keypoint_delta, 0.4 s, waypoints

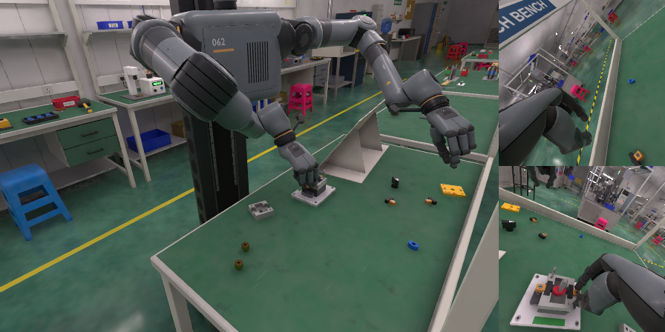R 153 422 694, 15 98 12, 48 3 -88, 0, tips 17 35 124, 24 57 125, 6 44 68, -13 41 60. L 505 330 630, 26 94 -23, 1 24 97, 8, tips 17 -29 123, 25 -64 125, 6 -44 75, -13 -41 67. Base. Camera 1163, -2 46 89, 100 5 0

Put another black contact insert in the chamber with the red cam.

R501505501498500498498500498t501507498i500495498m500500500r500500500 L500500500500499496500501504t500500500i499500500m500500499r500500500
